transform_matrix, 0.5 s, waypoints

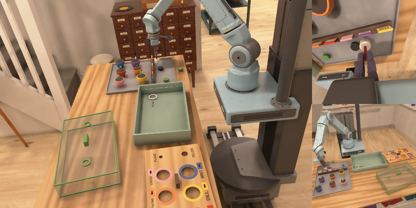R 478 -283 103, 0 0 -100, 0 -100 0, 6. Base. Camera 433 1175 760, 5 -82 -57, -99 2 -11
matrix: 1.000 0.003 0.001 0.478 0.003 -1.000 0.000 -0.283 0.001 0.000 -1.000 0.103; gripper: 0.006
base: 0.000 0.000 0.000

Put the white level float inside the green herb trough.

matrix: 1.000 0.005 0.001 0.487 0.005 -1.000 0.001 -0.193 0.001 -0.001 -1.000 0.153; gripper: 0.004
